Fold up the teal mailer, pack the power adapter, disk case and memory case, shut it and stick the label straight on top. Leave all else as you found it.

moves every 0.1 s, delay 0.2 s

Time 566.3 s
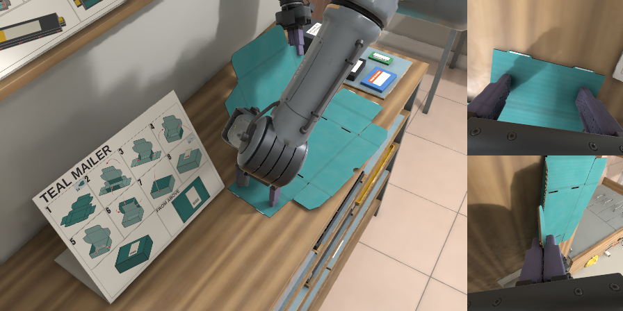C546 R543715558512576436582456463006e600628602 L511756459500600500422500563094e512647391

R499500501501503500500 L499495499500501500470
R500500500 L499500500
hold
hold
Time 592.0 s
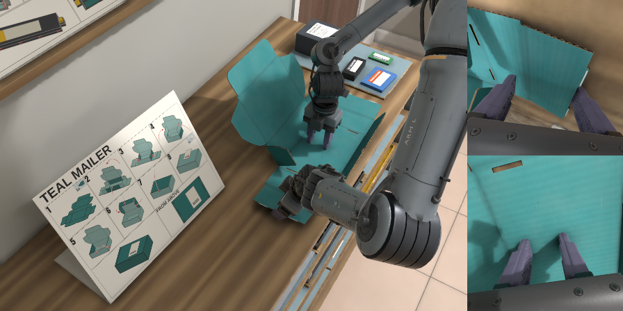C546 R557756506500600500583500444040e613652545 L529749449482585549444532423080e555647351

L503484503510498493500
L504482506507501493500e490490493
L507477512502504491500
L511472518497506490500
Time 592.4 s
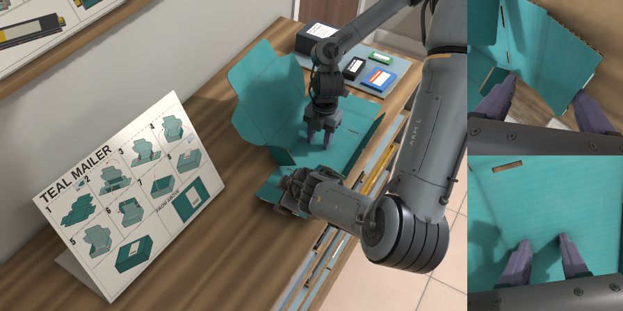C546 R557756506500600500583500444040e613652545 L529743450487579560454549426080e553643348

L514473521492507490500
L515478523488508492500
L514485524485507494500
L514491524484506496500
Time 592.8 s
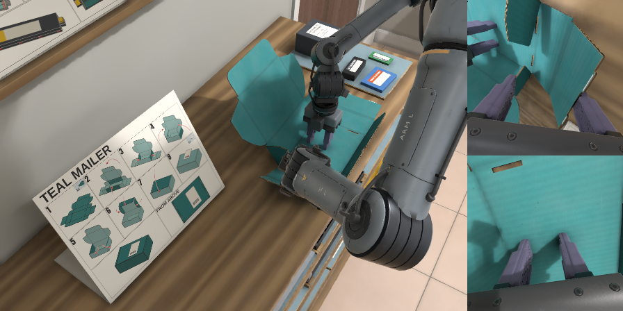C546 R557756506500600500583500444040e613652545 L534732458503584554454549426080e545644353

L515495526484505498500
L518497530485504499500
L519498531485503500500
L516498527485502501500e489513567
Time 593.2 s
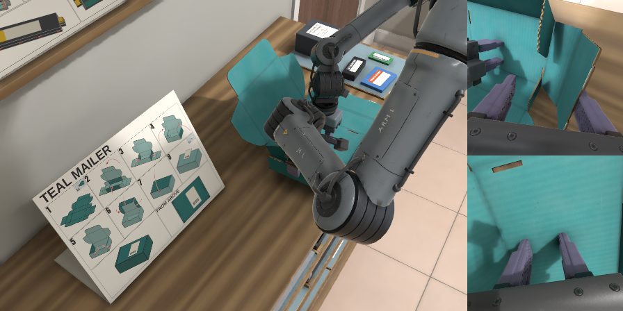C546 R557756506500600500583500444040e613653545 L541728468510594532450532419080e539654374

L509498518491502502500e490504545
L500498503496501502500e492498516
L490494482497500501500e482488494
L481488468496500502500e468475481
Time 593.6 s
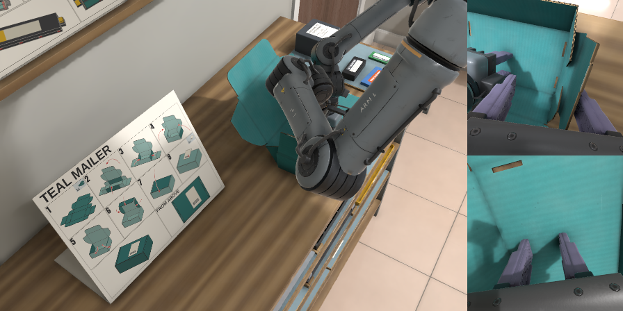C546 R557756506500600500583500444040e613652545 L546727477509598515447518417080e536657393

L475484461495500503500e462467478
L478485463495500503500e467467479
L486491476e480478487
L496497491
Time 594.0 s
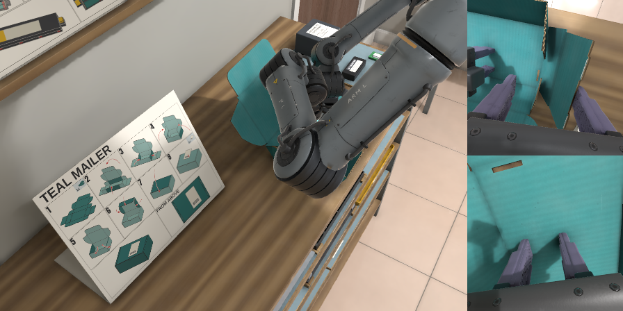C546 R557756506500600500583500444040e613652545 L537721464505599509447511416080e522644384

hold
hold
R503484498500500500460
R503462498 L502501502499500500480
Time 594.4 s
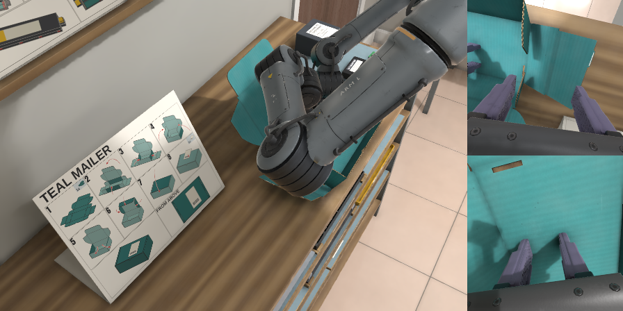C546 R557756506500600500583500444040e613652545 L535720460505600508447509416080e520642383

R501450502 L514504518498500501500e494501526
R504450505 L527507535498500502500e489500550
R517460512498500501500e516490525 L533509542497500502500e490499563
R531472518496499503500e529484538 L532511539496500502500e499501564
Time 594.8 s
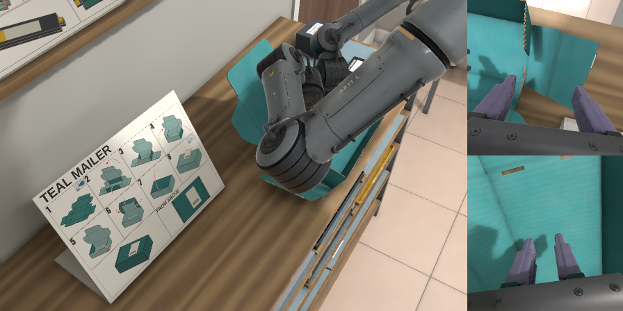C546 R558740505500600500583500444014e615650551 L540721465504600506447507415080e518643394

R542485522495499503500e542482541 L530519536497500502500e511508554
R545494522494499503500 L526529531498500501500
R546498522493499503500 L517541519498500500500
R545498523494499504500 L508549509
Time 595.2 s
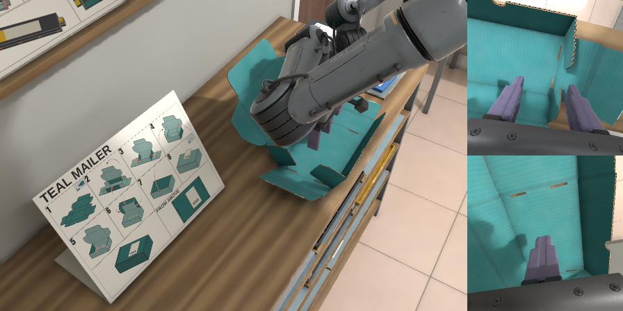C546 R572730513495600494584501445000e633643567 L553728482500600501447501415060e522646418

R545499521495499504500 L502552502e514510504
R545501517496499505500 L500550499e512508504
R545508509500501508500 L499534499
R545514500503502511500 L500517499
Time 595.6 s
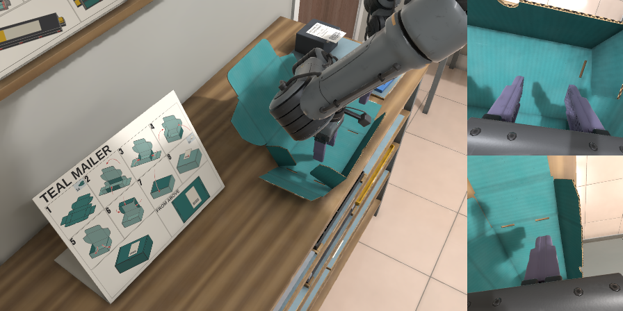C546 R592729522490598486584501446000e659632576 L557749485500600499447499415060e529651423

R542516492505502512500e550486491 L499509498
R538516492507503512500e545495483 L499507500
R527511495506503508500e531500485 L499506500
R512505499503501504500
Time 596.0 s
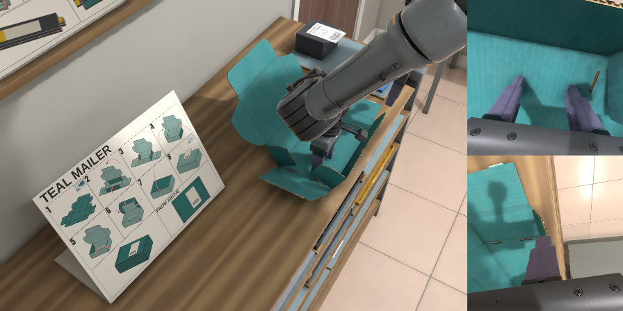C546 R611734521474596491582516445000e680626572 L557756485500600500447500415060e531651423

hold
hold
R496516500
R490532500
